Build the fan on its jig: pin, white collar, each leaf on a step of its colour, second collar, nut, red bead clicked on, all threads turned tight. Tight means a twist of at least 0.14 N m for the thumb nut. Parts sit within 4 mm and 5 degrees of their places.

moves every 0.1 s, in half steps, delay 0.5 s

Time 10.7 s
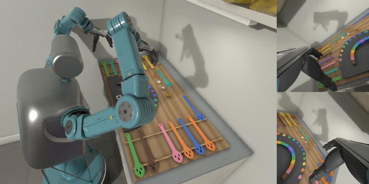C542 R505594397500600500584500555096t515488623i521606624m504606625e498587325 L445612477500600500416500445096t515512623i521394624m504394625e375596509

hold
Lm500502500
Li498500500m500519499
Li496500500m500544485
Li495500500m501556462
Lm502543456
Li498500500m502519467
Lm501505486
Lm500501493
Lm500500495
Rm500498500
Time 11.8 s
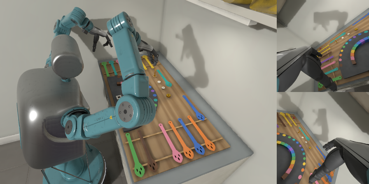C542 R505594397500600500584500555096t515488623i521606624m504606625e498587325 L445612477500600500416500445074t515512623i517395624m505452592e375596509

Ri498500500m500481499
Ri496500500m500456485
Ri495500500m501444462
Rm502457456
Ri498500500m502481467
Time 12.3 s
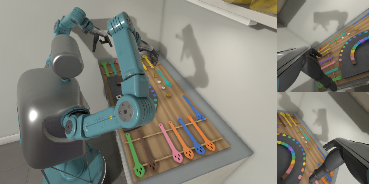C542 R505594397500600500584500555096t515488623i521606624m504606625e498587325 L445612477500600500416500445072t515512623i516395624m506456575e375596509

Rm501495486
Rm501498493
Ri499499500m500500495
R502506501t500506501i499494501 L503504503t500494501i499506501
R506516500t500511501i500489501 L508512507t500489501i499511501
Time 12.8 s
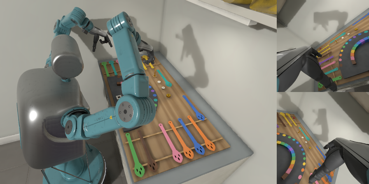C542 R505594397500600500584500555071t515488623i516604624m506544582e498587325 L445612477500600500416500445072t515512623i516395624m506456574e375596509

R516534502t500512501i500486499 L517526517t500488501i500511501
R524550505t500511499i500487493 L524540527t500489499i500512495
R530568506t500511494i500487486 L533554537t500489494i500513488
R536582506t500513486i501488484 L541564544t500488487i501514483
R540590507t500511484i501490489e520546476 L545572548t500489484i501511487
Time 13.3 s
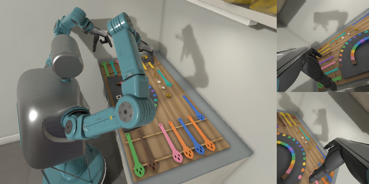C542 R505596397500600500584500555063t515493624i515599625m506544574e498588325 L445613478500600500416500445064t515507624i515401625m506456574e376596510

R542594508t500509487i501490495e517544479 L545574548t500491487i501510493
R540594507t501511494i501494499e518548481 L540566546t501489493i501510498
R541592505t501509498i500495500e515544484 L534556539t501490497
R538584507t500502499i500496499 L528544528t502489499
R532572506t501507497i502489496m500500497 L519530518t501495500i500500501
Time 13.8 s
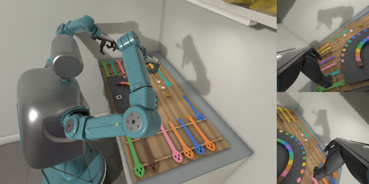C542 R514614399500600500584500555032t516513613i516577608m506544574e504598320 L455628488500600500416500445034t516487613i516422609m506456574e377605514

R525554503t501500500i500499500m500499500 L509516510t500499499i501505498m500500499
R516536502t501501500m500500501 Lt499505500i500502500m500500501
R508520501t500499501i499505502 Lt500500501i500503500m500500501
L500500500t501497500m500500501
Lt501496500
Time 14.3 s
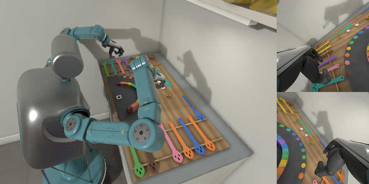C542 R524637401500600500584500555017t516523606i517567606m506544573e507609317 L463642497500600500416500446015t517473606i517432607m506456574e379612516

Lt500496498i501505498m500500499
Lt500501500i500501500m500500499
R502502501 L500502500t500498499i501503499
Re496492499 Lt500500501i500498501m500500501e497488497
Re493482495 Lm500500501e493480495
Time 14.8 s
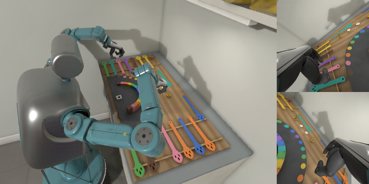C542 R526643401500600500584500555017t517525606i517569607m506544574e508612316 L463643497500600500416500445012t518473606i517435608m506456574e379612516

Re493478495 Li499498501e493476495
R498500499e493478495 L500500500e494478493
R500502500e493482495 L500502500e495482496
R500502500e496488499 Le495486496
hold
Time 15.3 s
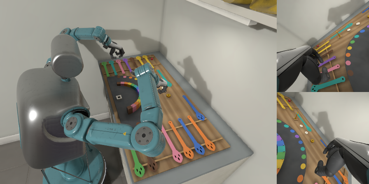C542 R526643401500600500584500555017t517525606i517569607m506544574e507610316 L464643498500600500416500445010t517471606i518436607m506457574e378610516

hold
hold
hold
hold
R504504510 L511500500
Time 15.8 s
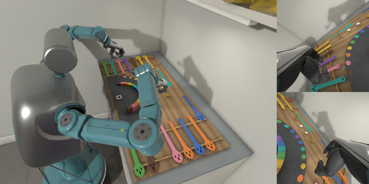C542 R526643401500600500584500555017t517525606i517569607m506544574e506606315 L463643497500600500416500445011t517471607i517435608m506457574e377606515

R509508527 L529504498500502500500
R515516549 L551510497500506500500
R519520566 L569516495500508500500
R522524573 L589518492500510500500
R521524573 L601520491500510500500
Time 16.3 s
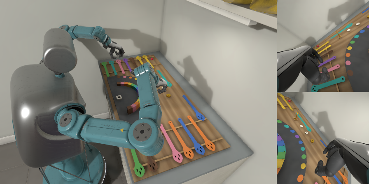C542 R526643402500600500584500555017t517525606i517569607m506544574e506606316 L464643497500600500416500445011t517471607i517435608m506457574e377606515

R516518556 L607520491501510498500
R509510536 L607522491501512498500
R504504517 L608522489501512498500e587510459
L608520489501512498500e588510451
L609520492501512498500
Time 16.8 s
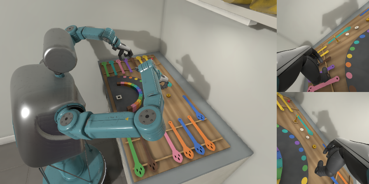C542 R531648418500600500584500555017t517525606i517569607m506544574e510606331 L484647496499600500412499452011t517471607i517435608m506457574e395606512

L606522493501510498500
L595518493501510496500
L581514491503508497500
L558512495501506498500
L538508498501504498500
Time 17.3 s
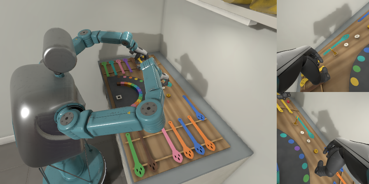C542 R533650423500600500584500555017t517525606i517569607m506544574e511607336 L512652493499600500408499461011t517471607i517435608m506457574e419610500

L519502501
R500500500
hold
hold
L500500500
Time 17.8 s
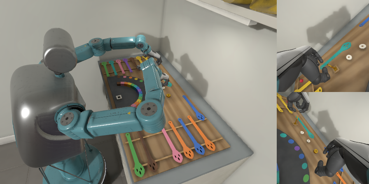C542 R533649423500600500584500555017t517525606i517569607m506544574e511607336 L531656491500600500405500468011t517471607i517435608m506457574e436616482

hold
hold
L500512500
L503526499
L503540499
L501544498
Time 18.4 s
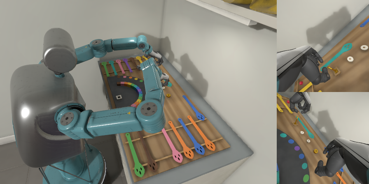C542 R533649423500600500584500555017t517525606i517569607m506544574e511607336 L532656491500600500405500468011t517471607i517435608m506457574e436616481

L501536498
L501524498
L500512500
hold
hold
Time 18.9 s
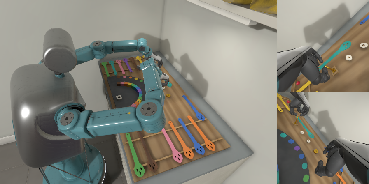C542 R533649423500600500584500555017t517525606i517569607m506544574e511607336 L532664491500600500405500468011t517471607i517435608m506457574e436619482

L500500500t500497500i500503500
Lt500495500i501505500
Li501505500
Li501505500
Lt500498500i500505500
Li500505500
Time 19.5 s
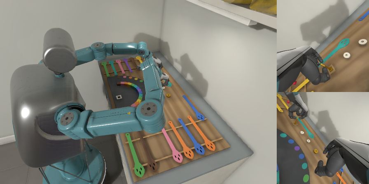C542 R533649423500600500584500555017t517525606i517569607m506544574e511607336 L532667491500600500405500468010t517471607i518436608m506457574e436621482

Lt500498500i500505500
Lt500497500i501505500
Lt500497500i501505500
Lt500501499i500501499
Lt500499498i500502498m500500498
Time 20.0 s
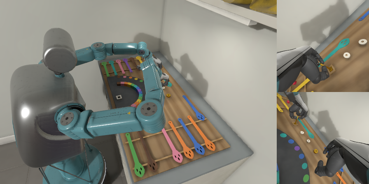C542 R533649423500600500584500555017t517525606i517569607m506544574e511607336 L532667491500600500405500468001t517466607i518443608m506457574e436621482

Lm500500497
Lt501497498i501503498m500500497
Lt501497499m500500497
Lm500500497
Lm500500497
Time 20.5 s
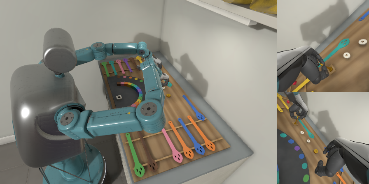C542 R533649423500600500584500555017t517525606i517569607m506544574e511607336 L532667491500600500405500468000t517465606i519447608m506457574e436621482

Lm500500497
L500498500m500500497
L500488500
L499474497
L492452493e494468504
L483436483e484456513
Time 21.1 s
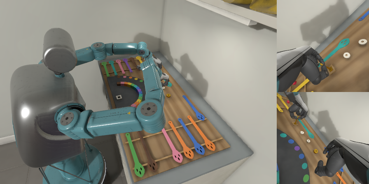C542 R533649423500600500584500555017t517525606i517569607m506544574e511607336 L532667491500600500405500468000t518464606i520447608m506456569e436621482

L464438462
L442452440
L427466430
L424474425e455464538
L423482422e461466528
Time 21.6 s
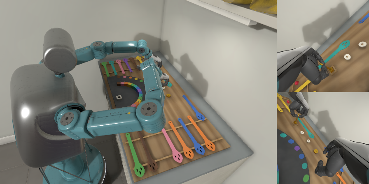C542 R533649423500600500584500555017t517525606i517569607m506544574e511607336 L532661490500600500405500468000t518464606i520447608m506456566e436618483

L421488421e469468518
L422492420
L424494420
L424498420
L423500422499498502500
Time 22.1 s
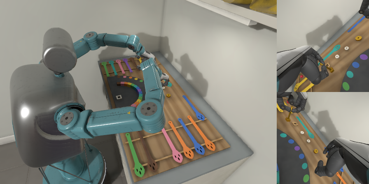C542 R533650423500600500584500555017t517525606i517569607m506544574e511607336 L517649475501600501405501468000t518464606i520447608m506456566e425607493

L422500420e501474487
Re498494499 L422502420e504472480
L427514424e511478478
L433526430
L449536445
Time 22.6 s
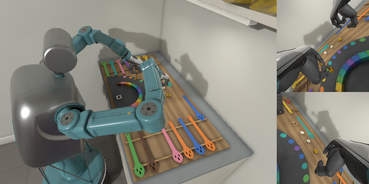C542 R533649423500600500584500555017t517525606i517569607m506544574e511607336 L496647454501600501405501468000t518464606i520447608m506456566e418601497

L462538461
L475534475
L486524486
L494512493
hold
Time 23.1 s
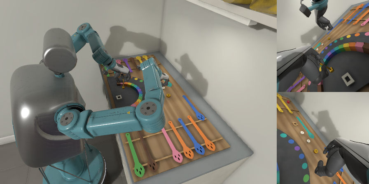C542 R533650423500600500584500555017t517525606i517569607m506544574e511606336 L475651433501600501406501467000t518464606i520447608m506456566e422596491

hold
hold
hold
hold
hold
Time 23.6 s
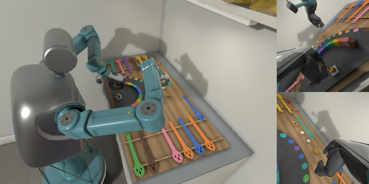C542 R533649423500600500584500555017t517525606i517569607m506544574e511606336 L470657428500600501406501467000t518464606i520447608m506456566e424597489

L500502500
L501504498501500498500
L501506498502500494500
L501508498502500494500
L501508498502500494500
L500506500504500495500
L500504500
L498504499501500498500
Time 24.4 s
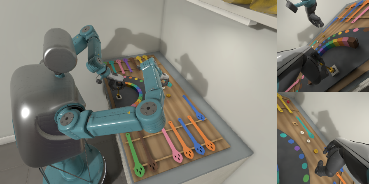C542 R533649423500600500584500555017t517525606i517569607m506544574e511606336 L470658428501600501406501467000t518464606i520447608m506456566e425598489

L500504500501500498500
L500504500
L500506500
L500506500
L500504500
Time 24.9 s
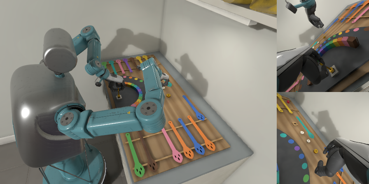C542 R533649423500600500584500555017t517525606i517569607m506544574e511606336 L470659428505600503406506467000t518464606i520447608m506456566e426598488

hold
hold
hold
hold
L500502500
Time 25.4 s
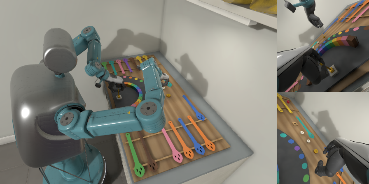C542 R533649423500600500584500555017t517525606i517569607m506544574e511606336 L470661428506600504406507467000t518464606i520447608m506456566e426599488

L500504500
L500508500
L500510500
L500510500e501498496
L500506500
hold
Li500502499
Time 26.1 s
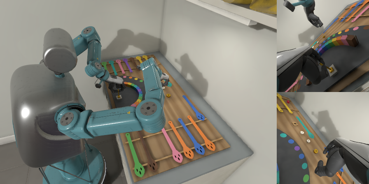C542 R533649423500600500584500555017t517525606i517569607m506544574e511606336 L470662428506600504406507467000t518464606i520447608m506456566e427599487

Lt500499500i500501500
Lt500501500i500499500
Lt500502500
Lt500502500i500498500
Lt500503500i500497500
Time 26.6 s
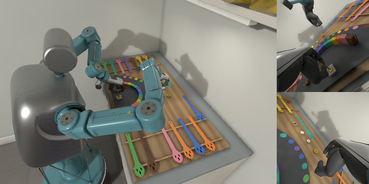C542 R533649423500600500584500555017t517525606i517569607m506544574e511606336 L470663428506600504406507467000t518464606i519447608m506456566e427599487

Lt500505501i499493500m500500501
Lt500506500i499490500m500500504
Lt500503500m500500506
Li499495500m500500506
hold
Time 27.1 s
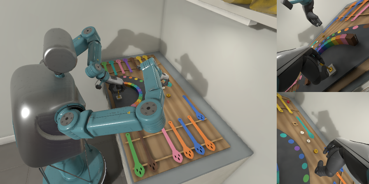C542 R533649423500600500584500555017t517525606i517569607m506544574e511606336 L470663428506600504406507467000t518466606i519446608m506456566e427599487

Lm500500502
Lm500500501
Lm500500501
hold
R499500502 Lt499502500i499499500
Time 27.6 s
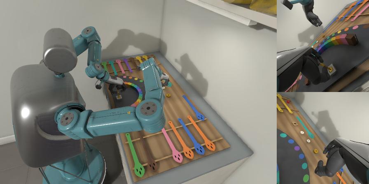C542 R533649423500600500584500555017t517525606i517569607m506544574e511606336 L470663428506600504406507467011t518471606i518435608m506457573e427599487

R501504509500502500500 L500490500
R505508521500504500500 L500474500i500499500
R506514539500506500500 L502452501
R507518559500510500500 L502438507
R510524577500512500500 L508444540
R512530589500514500500e488508594 L516460573499500502500
R512534595500514500500e480512604 L521482594
R512536593501514498500e473518606 L522496601
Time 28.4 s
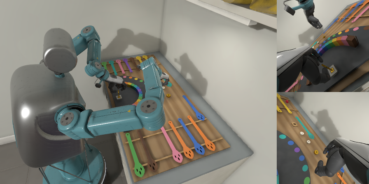C542 R533651428500600500585500552017t517525606i517569607m506544574e511607341 L471658428506600504406507467013t517473606i517434608m506457574e425596487

R511540591501514498500 L523502606499502502500
R511546586501514498500 L523504606
R509544575503512499500 L523504606499500502500e441524539
R509538559503510499500 L523502604
R507526542501506498500 L523500604499500502500
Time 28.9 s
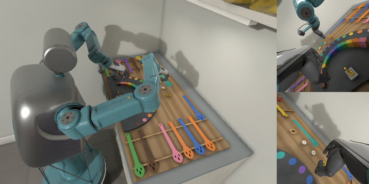C542 R536658448499600499590501543017t517525606i517569607m506544574e509609361 L474649443505600503406506467013t517473606i518434608m506457574e415596497

R504516527501504498500 L523502606
R502508512 L523504604
R501504503 L524508602500500500500e478516511
L522516601499500502500
R500500500 L522526601
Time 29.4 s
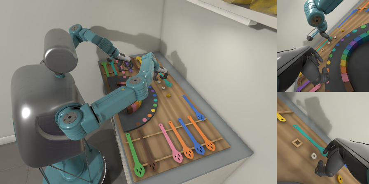C542 R539669468499600500595501532017t517525606i517569607m506544574e497619389 L481650474503600502405503468013t517473606i518434608m506457574e397605510

L522540597500502500500
L521548594500502500500
L520552592
L519552587500500500500
L518546578
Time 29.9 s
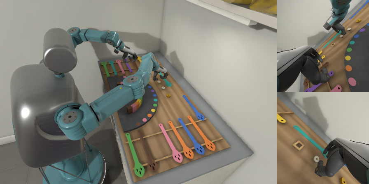C542 R539670470500600500595500531017t517525606i517569607m506544574e495620391 L487653502501600501405502468013t517473606i518434608m506457574e393610513

L515538566502500501500e526514493
L511528548502500501500e520510493
R500500500 L508516529
L503510514
hold
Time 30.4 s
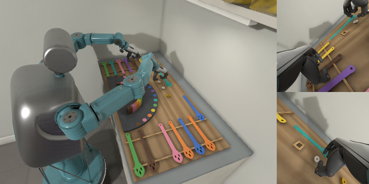C542 R539670470500600500595500531017t517525606i517569607m506544574e495620391 L492666526501600500405501469013t517473606i518434608m506457574e396619514

hold
hold
hold
R499508502
R499516502e499518502
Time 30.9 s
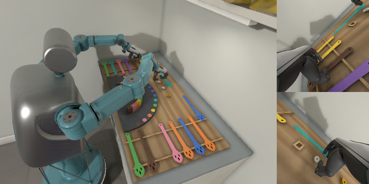C542 R539670470500600500595500531017t517525606i517569607m506544574e495620391 L494671533500600501405500469013t517473606i518434608m506457574e400621513

R499524502e500526504
R499528502
R499522504
R499514504
R497508501
hold
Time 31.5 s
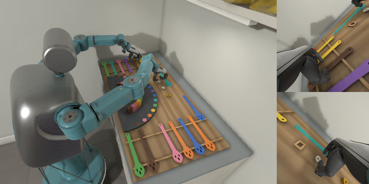C542 R539673470500600500595500531017t517525606i517569607m506544574e495623392 L494671533500600501405501469013t517473606i518434608m506457574e400621513

hold
Rt500503500i500498500
Rt500505500i500495500
hold
Ri501495500
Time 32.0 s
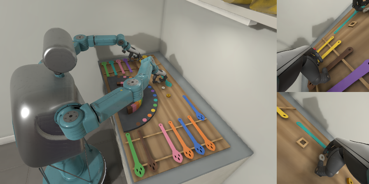C542 R539677471500600500595500531017t517525606i517569607m506544574e494625392 L494671533500600501405501469013t517473606i518434608m506457574e400621513

Ri501495500
Rt501502500i501495500
Rt500498500i500499500
Rt500500499i500499499m500500498
Ri500500499m500500497
Rt500503499i500498499m500500497
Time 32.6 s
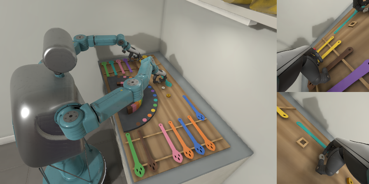C542 R539677471500600500595500531009t517529606i518564608m506544574e494625392 L494671533500600501405501469013t517473606i518434608m506457574e400621513

Rm500500497
Rm500500497
Rt500501500
R500500500i500497499
R500488500m500500499
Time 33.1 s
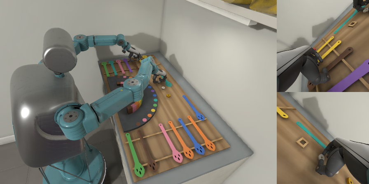C542 R539677471500600500595500531009t517529606i518562607m506544572e494625392 L494671533500600501405501469013t517473606i518434608m506457574e400621513

R500474500
R493450495
R482432486500498500500
R456430470500494500500
R432438456500492500500
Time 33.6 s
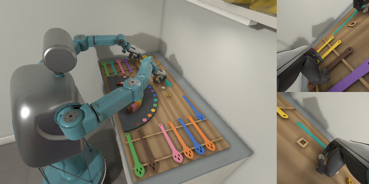C542 R539676471500600500595500531008t517530606i518562608m506544569e494625392 L494671533500600501405501469013t517473606i518434608m506457574e400621513

R418450446499492502500e536456432
R413460442499490502500
R410472439497490501500
R409482438497490501500
R406492439499490502500e514484460
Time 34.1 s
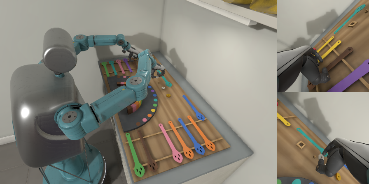C542 R530660465501600501594499535008t517530607i518562608m506544568e501616382 L494671533500600501405501469013t517473606i518434608m506457574e400621513

R404498438499490502500e509482467
R404502438497490503500e507484473
R404502438497490503500
R408502440499490502500
R411502441499490502500
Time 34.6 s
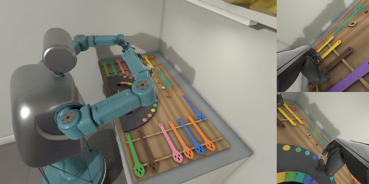C542 R506653449501600501590499543008t517530607i518562608m506544568e507609368 L494671533500600501405501469013t517473606i518434608m506457574e400621513

R423504450497492501500
R438502460497492501500e489474506
R455502473e488466504
R472502483e491474501
R487502490499498502500e494486500
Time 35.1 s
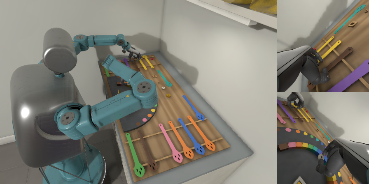C542 R481653433501600501586499551008t517530607i518562608m506544568e507606364 L494671533500600501405501469013t517473606i518434608m506457574e400621513

hold
hold
hold
hold
hold
